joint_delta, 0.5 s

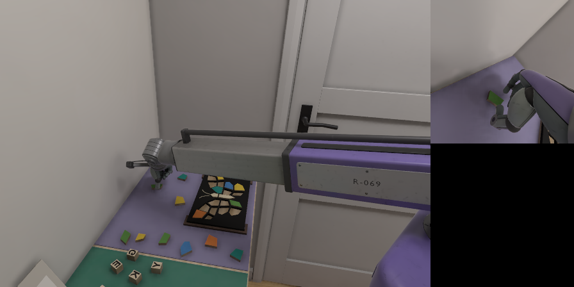R joints -19 77 293 -35 -58 67, 863 193 22, -1 -1 -100, 83 -56 0, 13, tips 17 25 104, 17 70 106, 7 36 86, -8 32 78, -18 32 70. Torso joints 701. Base. Camera 93 599 650, 66 -59 -47, -65 -76 2

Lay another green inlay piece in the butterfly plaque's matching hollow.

R500490507498519503499t500500500i500500500m500500500r500500499l500500501 B500500500
